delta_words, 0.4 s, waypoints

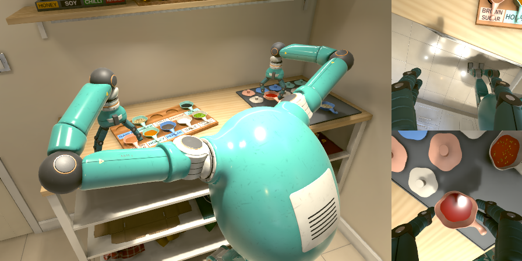R 384 630 1275, -1 100 0, 91 1 -42, 70, tips 0 -47 146, 12 41 147, -12 40 147. L -279 522 708, -1 100 0, 82 0 57, 126, tips 0 75 145, 12 -74 147, -12 -74 147. Base. Camera 1578, -2 56 83, 100 4 0

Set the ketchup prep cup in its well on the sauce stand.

R left 148 down 1 away 6 ccw 2 close 15t500507500i500494499m500494500 L right 0 tipaway 0 B500500500
